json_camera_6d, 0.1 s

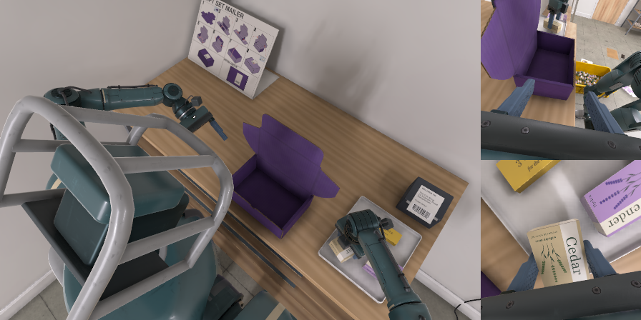R 332 259 926, 14 49 86, 45 74 -50, 65. L -86 -48 981, 64 76 8, -68 62 -38, 80. Base. Camera 1811, -2 -55 -84
{"right": {"position": [0.332, 0.259, 0.926], "rotation": [0.883, -0.455, 0.113, 0.447, 0.742, -0.499], "gripper": 0.065}, "left": {"position": [-0.086, -0.048, 0.981], "rotation": [0.341, -0.191, -0.920, -0.684, 0.621, -0.382], "gripper": 0.080}, "base": [0.000, 0.000, 0.000]}

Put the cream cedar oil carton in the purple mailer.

{"right": {"position": [0.320, 0.239, 0.890], "rotation": [0.859, -0.493, 0.139, 0.493, 0.721, -0.487], "gripper": 0.061}, "left": {"position": [-0.085, -0.048, 0.981], "rotation": [0.341, -0.191, -0.921, -0.684, 0.621, -0.382], "gripper": 0.080}, "base": [0.000, 0.000, 0.000]}
